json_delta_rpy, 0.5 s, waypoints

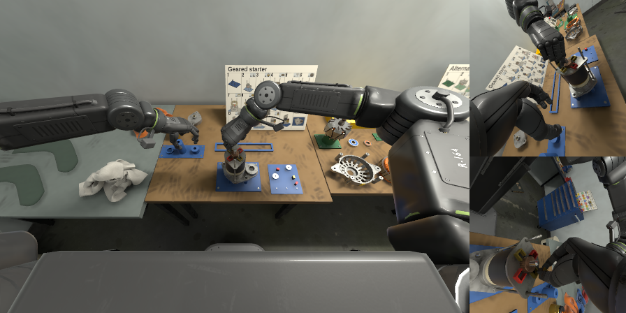R 447 14 205, 24 24 -94, -70 71 0, 0, tips 12 32 104, 13 48 105, 5 38 53, -9 35 47, -18 35 43. L 449 159 216, 0 -1 -100, -57 82 -1, 39, tips 13 -14 104, 20 -65 105, 5 -66 105, -8 -34 56, -18 -33 50. Base. Head 0 56. Camera 125 1 624, 56 0 -83, 0 -100 0

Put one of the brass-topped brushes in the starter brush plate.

{"right": {"position": {"x": -0.8, "y": -1.8, "z": -0.4}, "rotation": {"roll": 1.7, "pitch": 2.3, "yaw": -0.5}, "thumb": {"thumb_x": 1.1, "thumb_y": 12.7, "thumb_z": -4.4}, "index": {"index_x": 2.0, "index_y": -13.5, "index_z": -5.1}, "middle": {"middle_x": 0.0, "middle_y": 0.0, "middle_z": -0.2}, "ring": {"ring_x": 0.8, "ring_y": -0.7, "ring_z": 0.5}, "little": {"little_x": 0.4, "little_y": 0.0, "little_z": -0.1}}, "left": {"position": {"x": -0.1, "y": -0.6, "z": 0.1}, "grip": 0.47, "thumb": {"thumb_x": -0.1, "thumb_y": 0.4, "thumb_z": 0.2}, "index": {"index_x": 0.0, "index_y": -0.2, "index_z": 0.0}, "middle": {"middle_x": 0.0, "middle_y": -0.1, "middle_z": 0.0}, "ring": {"ring_x": 0.0, "ring_y": -0.4, "ring_z": -0.5}, "little": {"little_x": 0.7, "little_y": -0.2, "little_z": -0.4}}, "base": {"forward": 0.1, "left": 0.0, "turn_left": 0.0}, "head": {"pan": 0.0, "tilt": -0.1}}
